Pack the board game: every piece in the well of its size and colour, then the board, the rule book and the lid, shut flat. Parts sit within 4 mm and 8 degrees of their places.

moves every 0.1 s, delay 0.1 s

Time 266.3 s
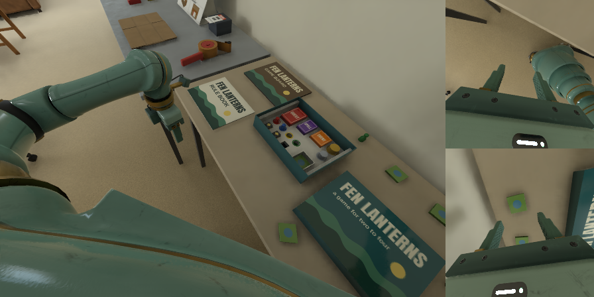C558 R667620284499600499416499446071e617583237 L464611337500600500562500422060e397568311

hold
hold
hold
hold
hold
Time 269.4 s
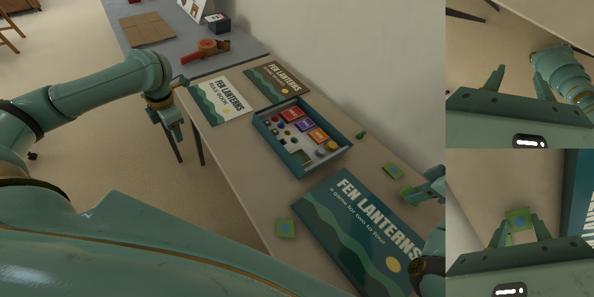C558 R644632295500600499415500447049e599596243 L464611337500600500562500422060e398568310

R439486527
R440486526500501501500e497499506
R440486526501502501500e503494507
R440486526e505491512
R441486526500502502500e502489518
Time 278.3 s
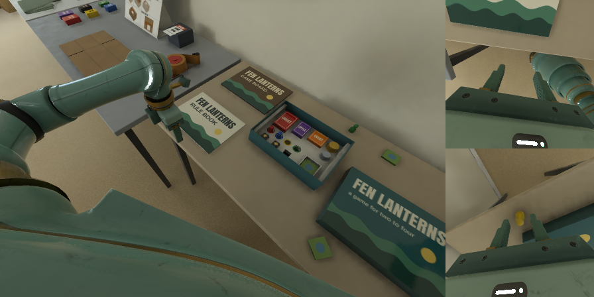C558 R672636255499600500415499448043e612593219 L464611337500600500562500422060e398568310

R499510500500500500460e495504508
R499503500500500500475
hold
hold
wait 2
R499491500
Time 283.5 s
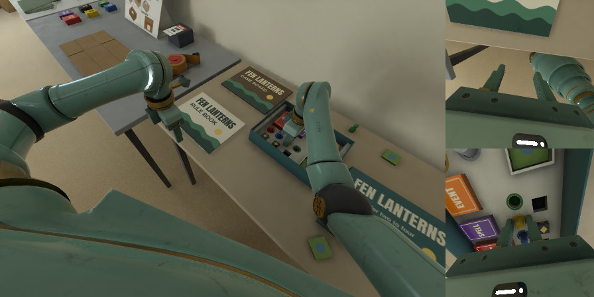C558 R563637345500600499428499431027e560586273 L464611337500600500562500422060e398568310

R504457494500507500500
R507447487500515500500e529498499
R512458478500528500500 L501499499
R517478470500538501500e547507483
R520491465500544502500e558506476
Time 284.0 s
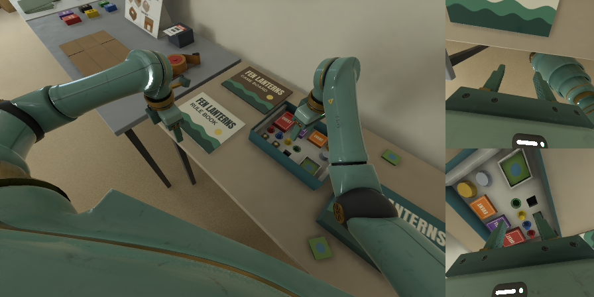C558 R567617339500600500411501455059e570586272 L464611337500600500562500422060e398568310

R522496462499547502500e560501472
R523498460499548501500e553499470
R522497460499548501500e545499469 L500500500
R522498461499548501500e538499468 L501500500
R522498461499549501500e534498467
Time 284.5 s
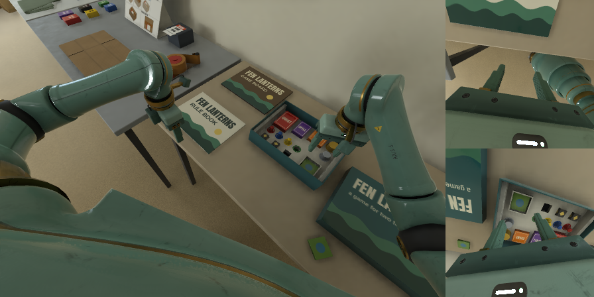C558 R579614319500600501407500536059e597588258 L464611337500600500562500422060e398568310

R523497461500548501500e530498465
R523497461500548501500e527498464
R523497461499548501500e524497464
R522498461499549501500e520497463
R522498462499548501500e517497462
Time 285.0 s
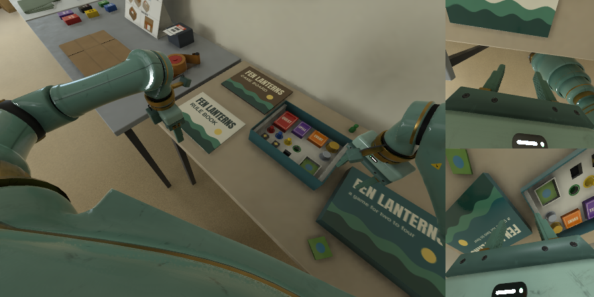C558 R590613300500600501467499594059e611588239 L465611337500600500562500422060e398568310

R522497462499547500500e515496462
R519497468499539500500e511496468 L501499499
R514498477500529500500e507497476
R508499487500517500500
R503500495499507500500
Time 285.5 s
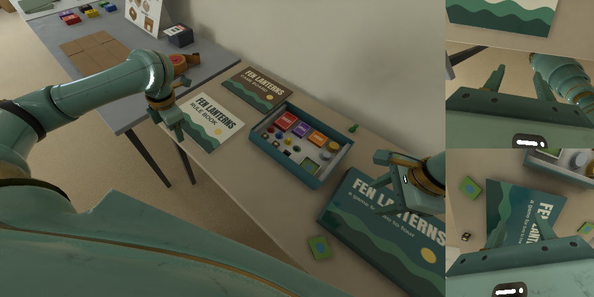C558 R600612284500600501534499594059e618587222 L465611337500600500562500422060e398568311

hold
hold
hold
B497497494
B491491482
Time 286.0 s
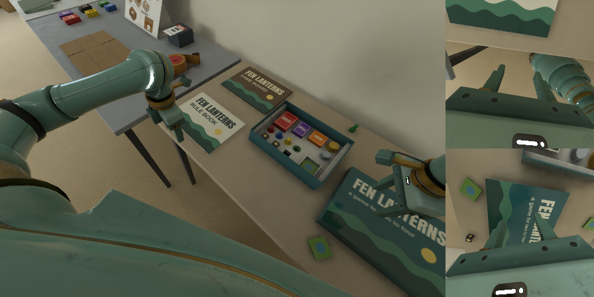C558 R600612284500600500536500593059e618587221 L465611337500600500562500422060e398568310

B484484467
B477477452
B471472441
B467469434
B465467430
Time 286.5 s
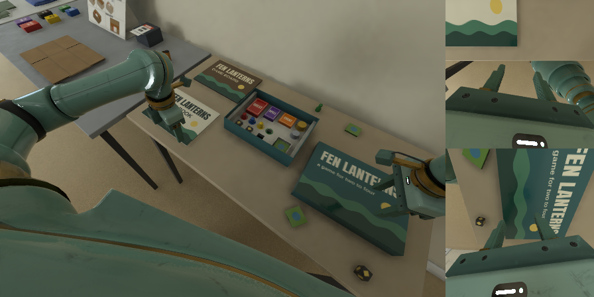C558 R600612284500600500536500593059e617586226 L465611336500600500562500422060e395568310

B465466430
B467468434
B470472441
B476477452
L498500501500500500500 B484483467
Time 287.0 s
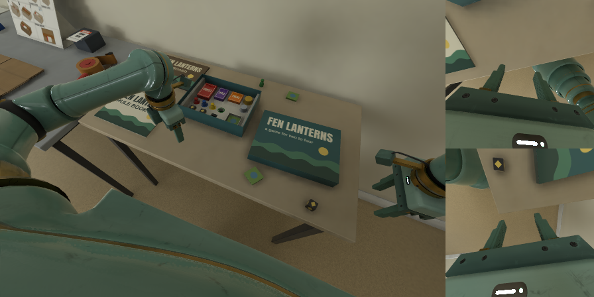C558 R600612284500600500536500593059e617587225 L465611337500600500562500422060e396568311

B491491482
hold
L498501501
hold
hold
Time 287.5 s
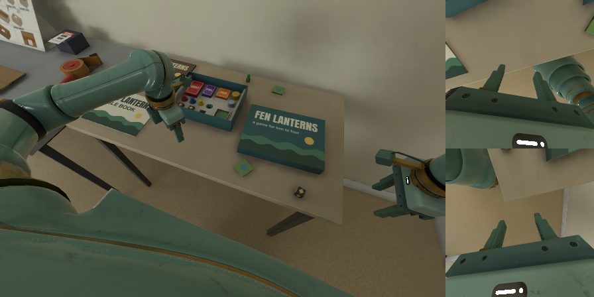C558 R600612284500600500536500593059e618587220 L465611337500600500562500422060e399568310

hold
hold
L501501499500500500512
L510504497
L521508494500501500500
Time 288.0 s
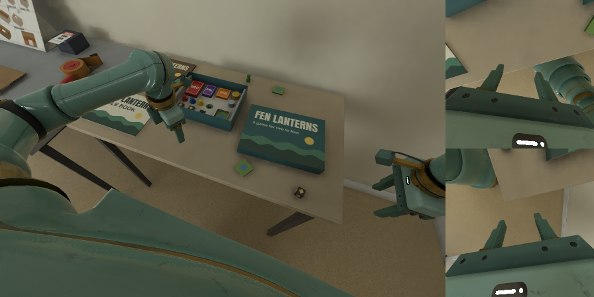C558 R600612284500600500536500593059e618587221 L466612336500600500562500422072e399568311

L535515489
L547520485500501500500
L555523483500502500500e548529510
L556523483e551529506
L555523483e552526501
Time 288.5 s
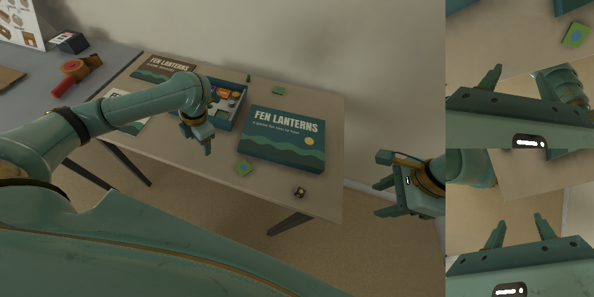C558 R600612284500600500536500593059e618586221 L487621330500600499560500420072e415578316

L555523483500501499500e552523498
L555523482500502499500e552521494
L553523483500502499500e550519491
L542517487e540513490
L529512490500501499500e527509491
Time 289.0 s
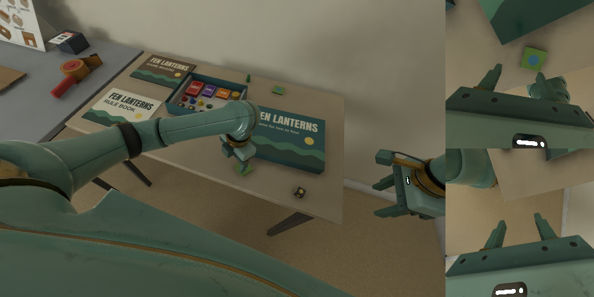C558 R600612284500600500536500593059e618586221 L515633322500600499558499419072e442589315

L514506495
hold
hold
hold
L501504500501500500500
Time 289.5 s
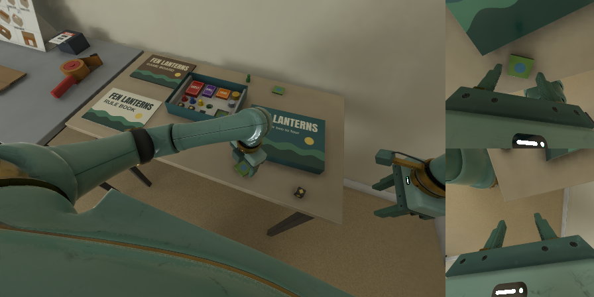C558 R600612284500600500536500593059e618587221 L521635320500600499558499418072e450592312

L501508501
L501510501
L501509501500500500460
L500507500500500500460
L500503500500500500460
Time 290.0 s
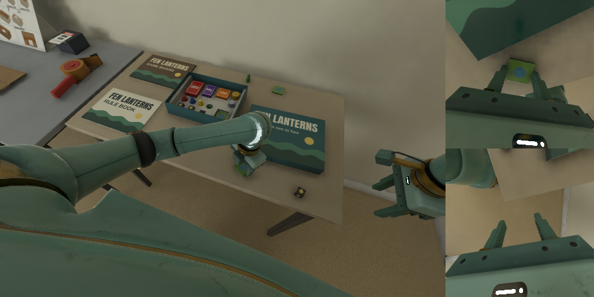C558 R600612284500600500536500593059e618587221 L521639321500600500558500419049e450593311

L500503500500500500490
L500503500500500500490
L500503500500500500490
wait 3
L499490500
L498477503500499500500
L496460514500496500500
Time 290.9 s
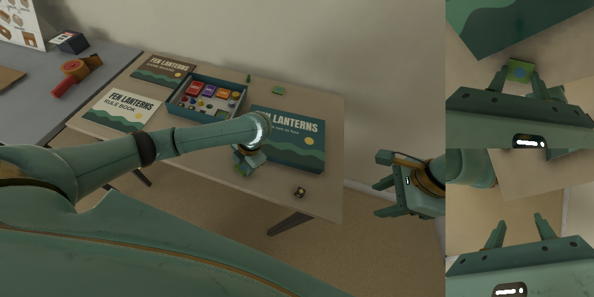C558 R600612284500600500536500593059e618587221 L521638321500600500558500419049e450593311

L491452525500492500500
L485459541500488500500e490472523
L480474553499484500500e489479516
L478488560499482500500e490486510
L477495562500481500500e494489507
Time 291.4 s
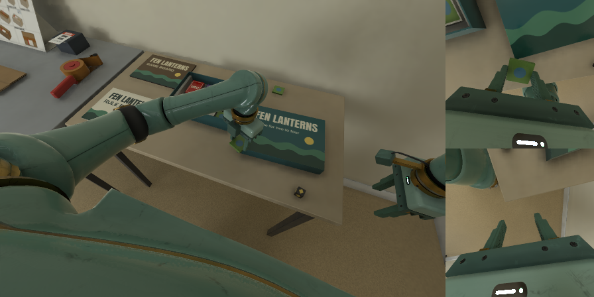C558 R600612284500600500536500593059e618587221 L515620337500600499571499429049e446580322

L476498562501481501500e499490506
L477500561501481500500
L479508556501483500500
L482517548501486500500
L488523530502491501500
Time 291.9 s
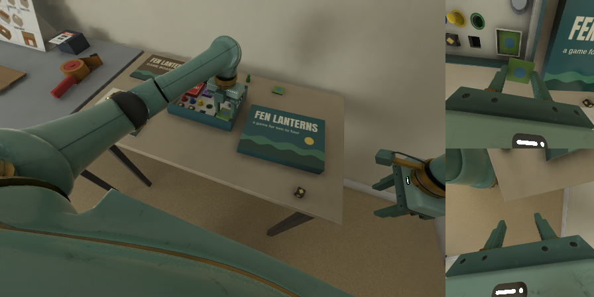C558 R600612284500600500536500593059e618587221 L504620368500600498590499456049e447575326

L494524514502495500500
L499516504
L500507501501500500500
hold
L500500499
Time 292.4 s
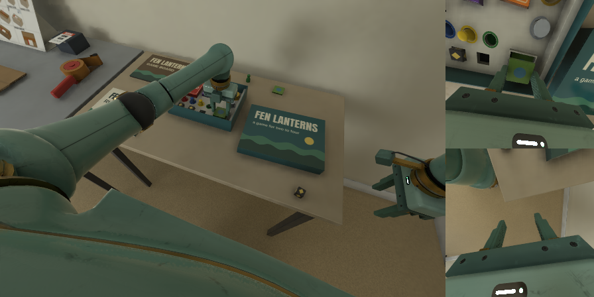C558 R600612284500600500536500593059e618587221 L501629377500600499594499465049e451575325

L500500499
L501504502
L502508504499500501500
L502509503
L501508501
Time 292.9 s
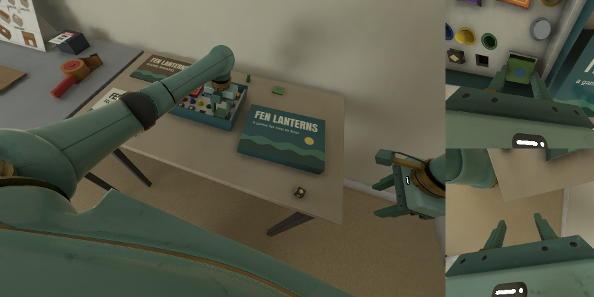C558 R600612284500600500536500593059e618587221 L501630378500600499594500465049e453575325

hold
hold
L500500500
hold
hold
L500499499500500500510
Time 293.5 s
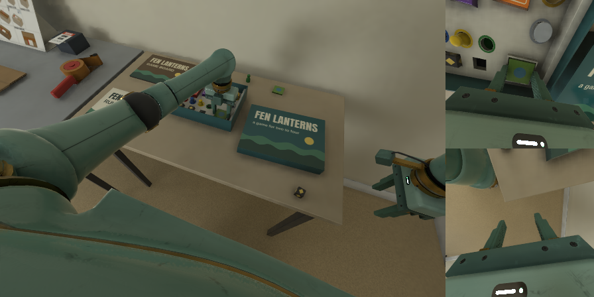C558 R600612284500600500536500593059e618587221 L501633379499600499594500465049e454575325

L500499499500500500508
hold
L499500500
L499498500
L500489500
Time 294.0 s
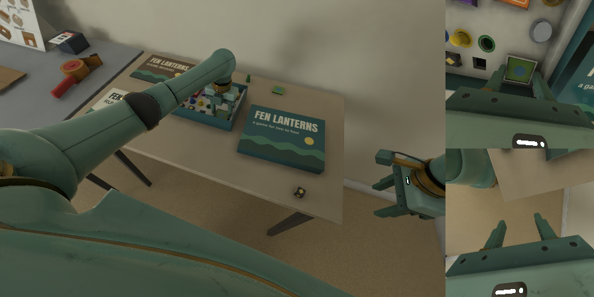C558 R600612284500600500536500593059e618587221 L501633379499600499593500465057e454575325

L501478498501500500490
L507469491501501500500
L515468481500502500500
L527480467500503500500
L535496457500504500500
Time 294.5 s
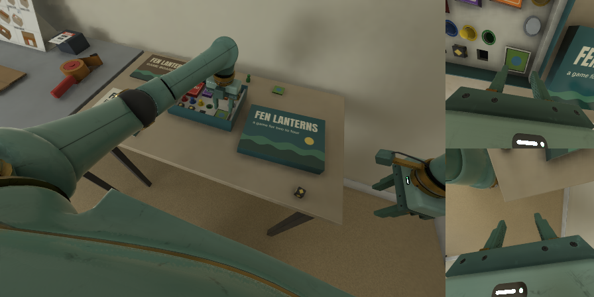C558 R600612284500600500536500593059e618587221 L504622375499600500593500463047e452574326

L539506451499505500500
L539508450499505500500
L538507451500505500500
L538507451500505500500
L539507450500505499500e526511486
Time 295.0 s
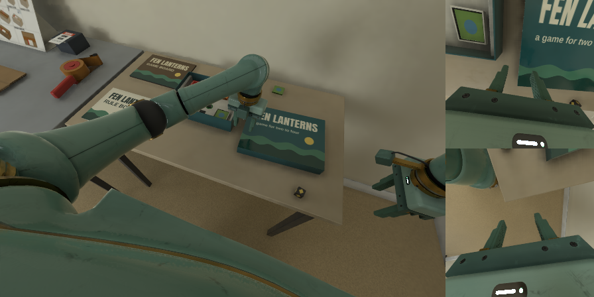C558 R600612284500600500536500593059e618587221 L523623351499600500590501456047e458579322

L539507451500504499500e528510484
L538507451500504500500e530508483
L538507451500505500500
L538507452500505500500
L538506451500505499500
